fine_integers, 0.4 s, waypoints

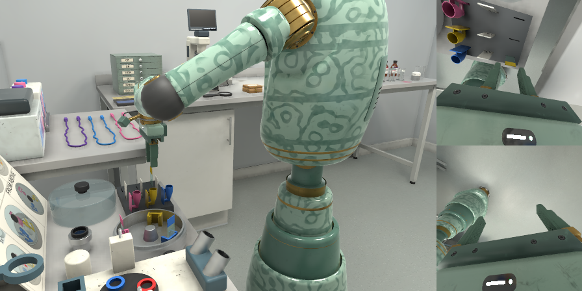R 185 -570 290, 0 0 -100, 0 -100 0, 110. L 432 226 102, 2 3 -100, 76 -65 -1, 38. Base. Camera -139 1014 483, 38 -86 -33, -91 -41 1
18492,-57024,29023,-31415,-4,13,11000,43176,22614,10226,-28371,-12984,-414,3778,0,0,0

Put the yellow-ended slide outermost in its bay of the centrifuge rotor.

18494,-57034,29018,-31416,-3,7,11000,43306,22591,7091,-28442,-13018,-458,3778,1,-1,0
